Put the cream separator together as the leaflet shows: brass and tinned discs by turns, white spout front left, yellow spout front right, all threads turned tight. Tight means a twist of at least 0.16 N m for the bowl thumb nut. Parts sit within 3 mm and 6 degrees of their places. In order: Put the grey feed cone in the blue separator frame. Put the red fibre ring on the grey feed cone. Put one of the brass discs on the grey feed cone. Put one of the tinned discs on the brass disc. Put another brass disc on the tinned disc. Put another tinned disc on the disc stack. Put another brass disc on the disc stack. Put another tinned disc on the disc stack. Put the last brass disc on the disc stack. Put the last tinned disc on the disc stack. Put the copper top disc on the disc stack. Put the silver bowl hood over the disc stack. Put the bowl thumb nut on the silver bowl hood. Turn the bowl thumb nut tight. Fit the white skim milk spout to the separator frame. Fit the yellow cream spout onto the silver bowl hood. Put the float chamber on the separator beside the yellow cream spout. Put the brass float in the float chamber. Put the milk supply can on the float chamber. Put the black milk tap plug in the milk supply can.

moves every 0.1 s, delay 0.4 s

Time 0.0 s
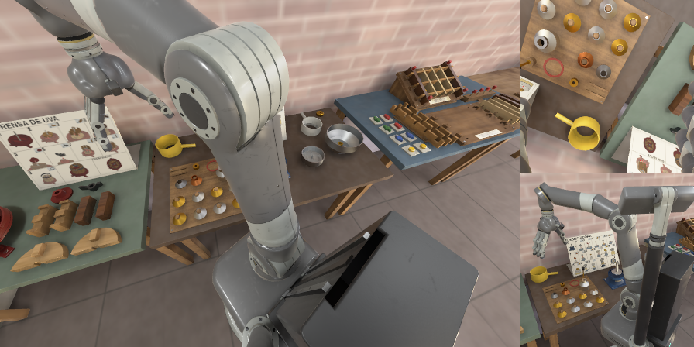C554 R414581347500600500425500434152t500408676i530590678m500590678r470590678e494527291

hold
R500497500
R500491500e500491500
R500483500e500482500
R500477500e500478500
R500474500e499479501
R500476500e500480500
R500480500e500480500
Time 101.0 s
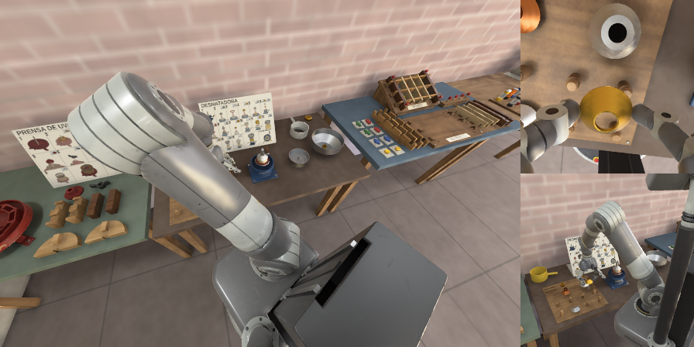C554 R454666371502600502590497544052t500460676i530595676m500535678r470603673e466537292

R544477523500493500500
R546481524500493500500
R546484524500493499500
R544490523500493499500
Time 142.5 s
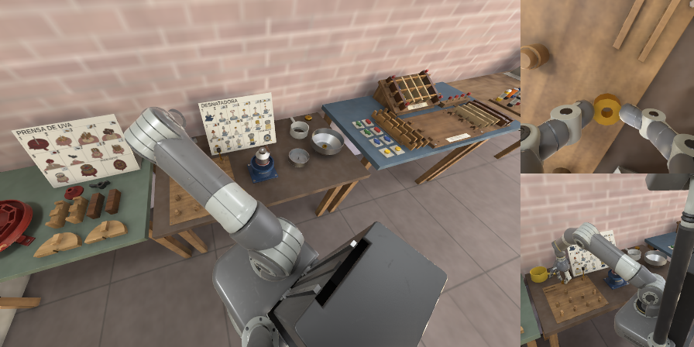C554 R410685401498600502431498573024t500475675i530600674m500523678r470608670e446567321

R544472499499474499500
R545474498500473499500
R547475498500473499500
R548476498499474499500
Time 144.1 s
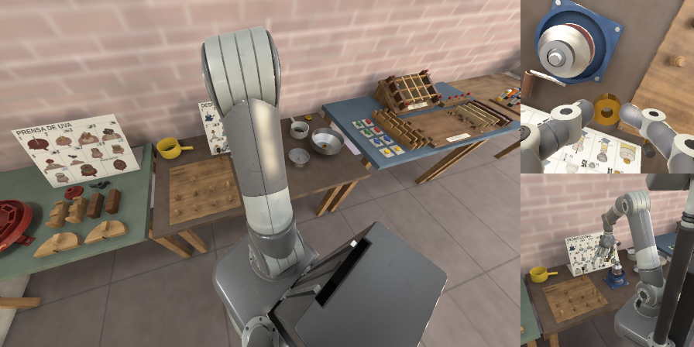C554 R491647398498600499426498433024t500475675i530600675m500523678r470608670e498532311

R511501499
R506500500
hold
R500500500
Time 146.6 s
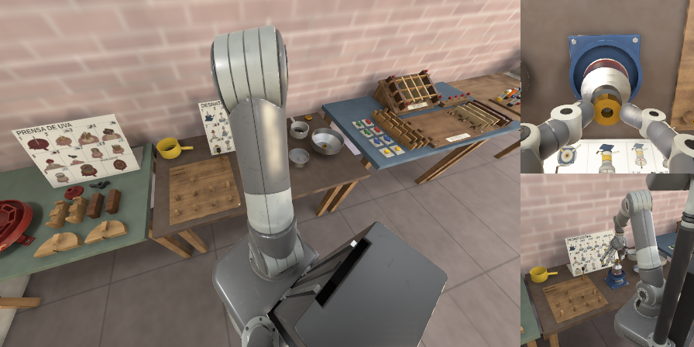C554 R505651398498600500400498497024t500475675i530600675m500523678r470608670e497533313

R500501500500552500500
R500501500500552500500
R500501500500552500500
R500501500500553500500
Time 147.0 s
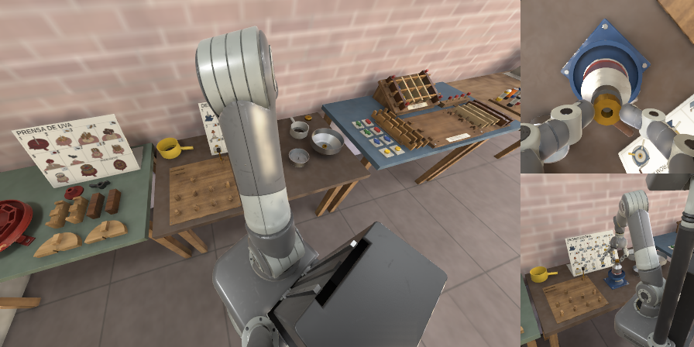C554 R505651398498600501428498570024t500475675i530600675m500523678r470608670e492533312

R500501500500554500500e475509502
R500501500500555500500
R500501500500556500500
R500501500500557500500
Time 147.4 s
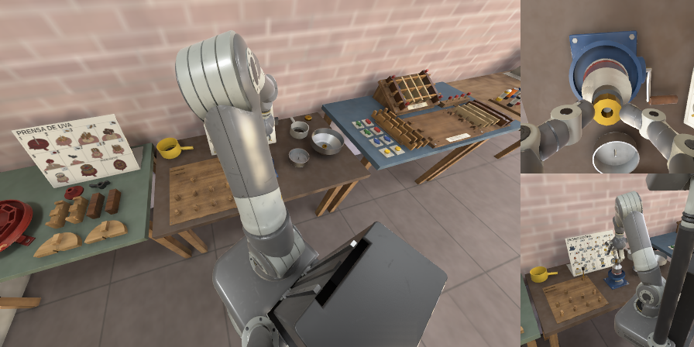C554 R505651398500600502501498600024t500475675i530600675m500523677r470608670e485535312

R500501500500557500500e466521507
R500501500500557500500
R501501500500557500500
R501501500499557500500
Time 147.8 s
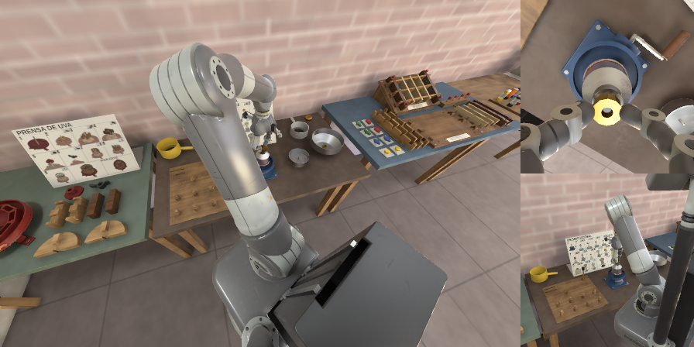C554 R505651398501600502576498565024t500475675i530600675m500523677r470608670e472541313

R501501500499557500500
R501501500500557500500
R501501500500558500500
R501501500500557500500
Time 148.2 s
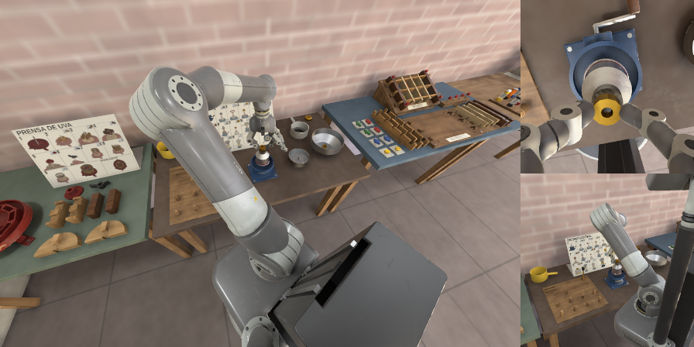C554 R505652398502600500598498482024t500475675i530600675m500522677r470608670e458552316

R501501500500554500500t500509497m500486495r500499500e478539513
R500501500500543500500t500503499m500495499r500499500
R500501500499530500500t500499500m500501500r500501500
R501501500499515501500t500498500m500502500r500501500
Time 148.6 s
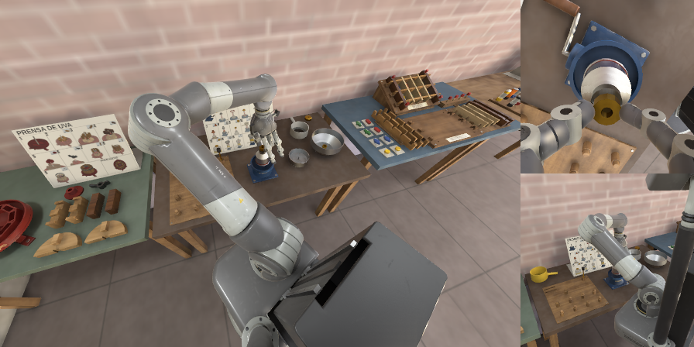C554 R505652398501600499548498412024t500475675i530600675m500523678r470608670e446566321

R501501500500505500500t500497500m500503500r500499501
Rt500496500m500503500r500499501
R500501500500499500500r500501500
R500501500i500510494m500502500r500508495
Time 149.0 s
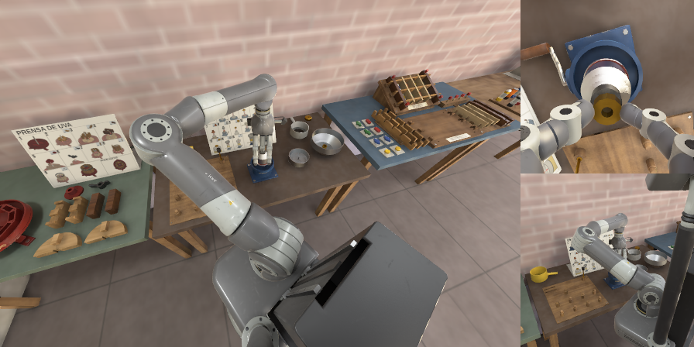C554 R505652398500600498492498400027t500474675i530600675m500524678r470608670e441576324

R500500500500499500500t500498500i500514491m500503500r500512491
R500499499500491500500i500514491
R500500500500480500500i500513491r500509493
R501500500500465500500i500512490r500506494
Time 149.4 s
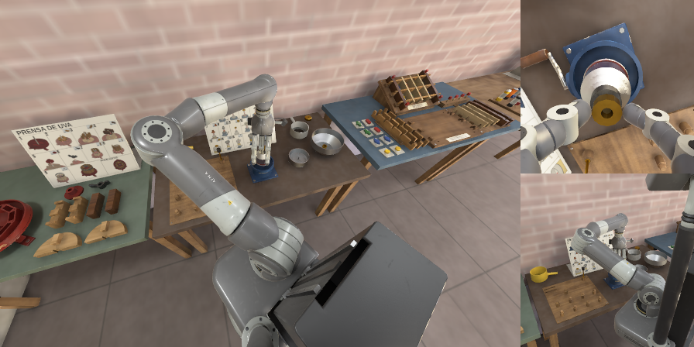C554 R505652398500600498490498400033t500470676i530600675m500527678r470609670e441577324

R500500500500451500500t500499500i500509492r500505495
R500500499500444500500i500506495r500504496
R500500500500443500500
R500499500500443500500
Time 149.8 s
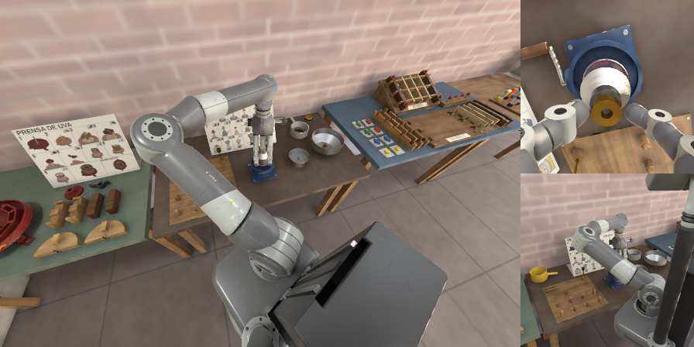C554 R505652398500600498513498401037t500469676i530617664m500529678r470620661e444571322

R500499500500444500500
R500500500501444500500
R500500500501443500500
R500499500500443500500e530478493
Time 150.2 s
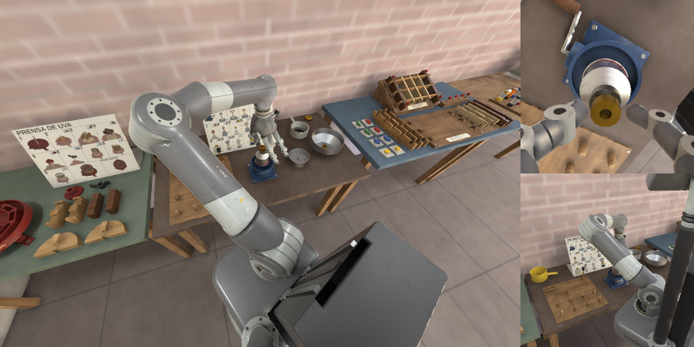C554 R505652398501600498583498445038t500468676i530625657m500530678r470620661e455555317

R500499500500444500500
R500500500500444500500
R500500500500444500500
R500500500500445500500
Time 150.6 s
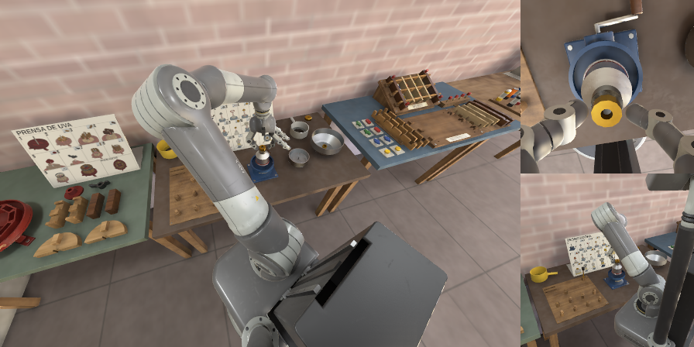C554 R505652398502600501596498529038t500468676i530624657m500530678r470620661e469543314

R500500500500446500500
R500500500500447500500e518494499
R500500500500448500500
R499500500500448500500
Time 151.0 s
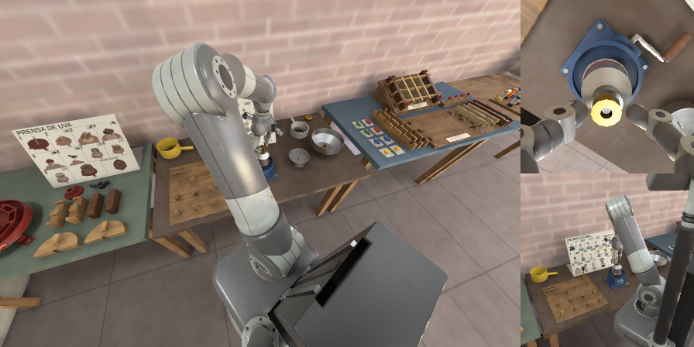C554 R505652398501600502539498592038t500468676i530624657m500530678r470620661e482536312

R500499500500448500500
R500499500500449500500
R500500500500449500500
R500501500500448500500
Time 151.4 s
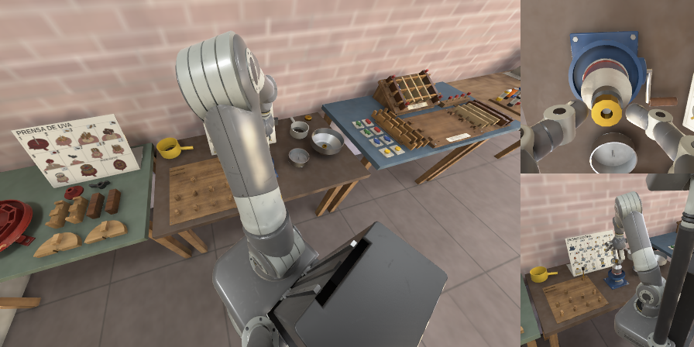C554 R505652398499600502459498591038t500468676i530624657m500530678r470620661e491534312

R500500500500448500500
R500500499500449500500e506499502
R500500499499449500500
R500501500499450500500t500502500m500498500
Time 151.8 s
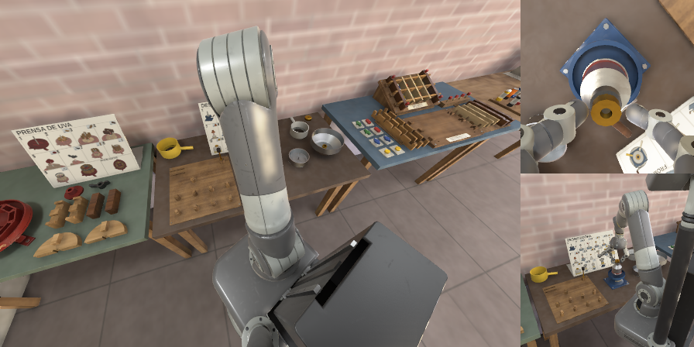C554 R505652398498600501406498534038t500468676i530624657m500530678r470620661e497533313

R501500500500460500500t500504500m500495500
R500500500500471500500
R499500500500484500500t500504500m500495500
R500500501500495500500t500504500m500495500
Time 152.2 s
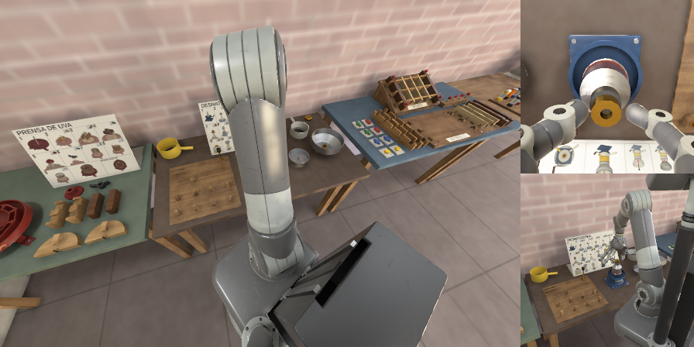C554 R504652397498600499410498456038t500468676i530624657m500530678r470620661e500533314

R500500500t500504500m500495500
Rt500501500m500498499
Rt500505498i500498501m500492497r500502498
R500500500500508500500t500509497i500494505m500486495r500498501
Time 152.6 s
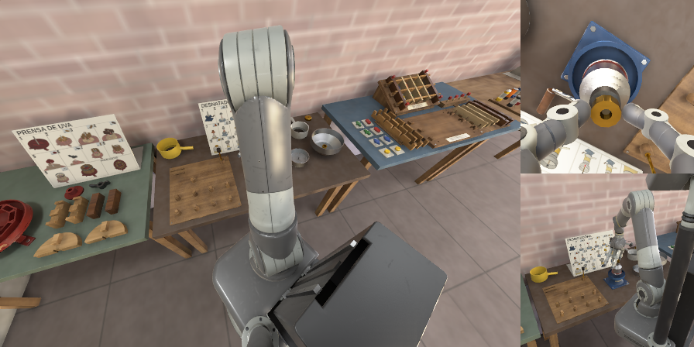C554 R505652397499600498433498426029t500472676i530624657m500525678r470620661e501532314

R500500500500519500500t500511496i500492507m500483494r500494504
R500500500500532500500t500511497i500492506m500483494r500494505
R500500500500544500500i500492506r500496503
R500500500500550500500t500511497i500492506r500498501
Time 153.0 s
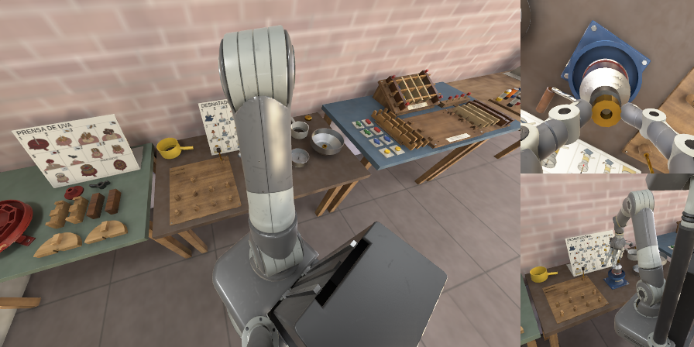C554 R505652397499600498429498430026t500473675i530622659m500523678r470618663e501532314

R500500500500551500500i500492505r500499501
R500500500500552500500i500492505m500483494e487502498
R500500500500552500500
R500500500500552500500i500493504r500502499
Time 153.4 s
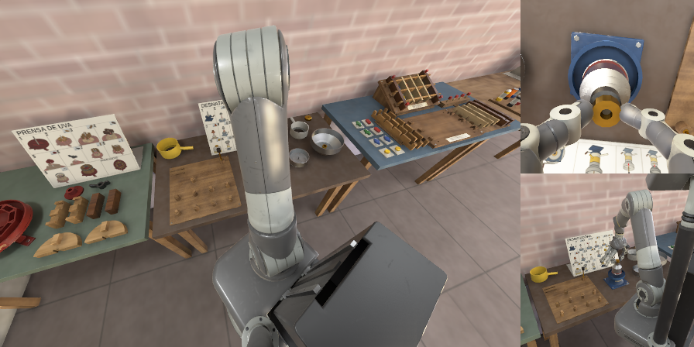C554 R504653398498600499401498484024t500474675i530613667m500522678r470609670e499533313

R500500500500552500500
R500500500500552500500i500494503
R500500500500552500500
R501500500500552500500i500497501e481505500
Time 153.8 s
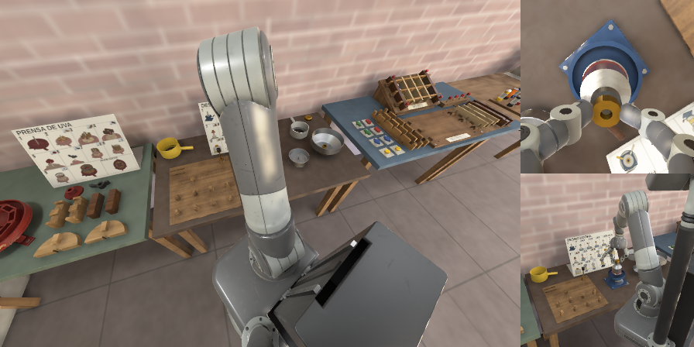C554 R505652398498600501420498560024t500474675i530605672m500522678r470607671e493533313

R501500500500552500500i500496501
R500500500500553500500
R501500500500555500500
R501500500500556500500e472513503
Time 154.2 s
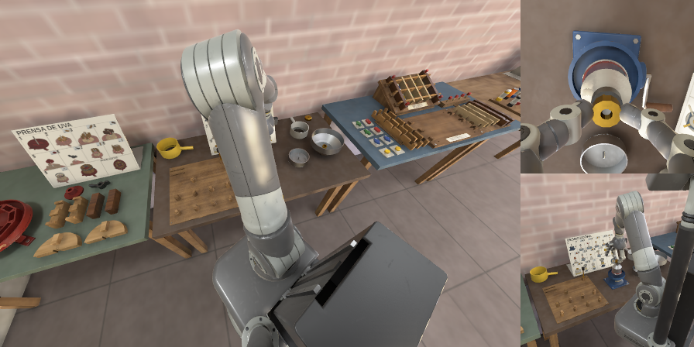C554 R505652398499600502488498599024t500474675i530598675m500522678r470608670e487535312

R500500500500557499500
R500500500500557499500
R501500500500557500500
R501500499500557500500
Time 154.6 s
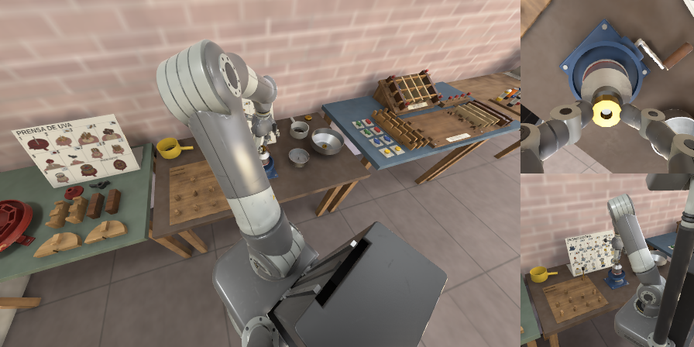C554 R505652398501600502566498575024t500474676i530595676m500522678r470608670e476539313

R500500499500556500500e467528508
R500500500500557500500
R500500500500557500500
R500500500500557500500
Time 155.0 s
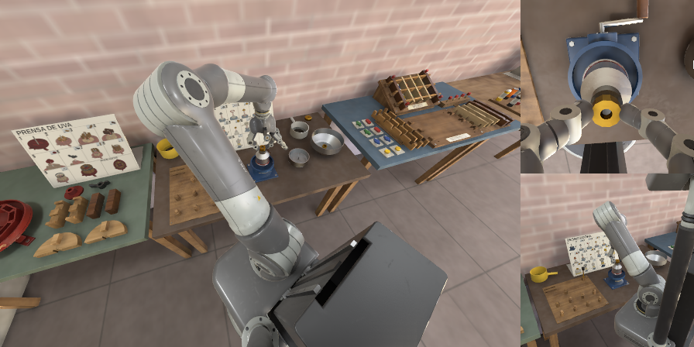C554 R505652398502600500600498496024t500474676i530595676m500522678r470608670e462548315

R500500500500556500500
R500500500500555500500t500510497i500499501m500485495
R500500500500545500500t500504499i500500501m500493498
R500500500499532500500t500499500i500500499m500501500
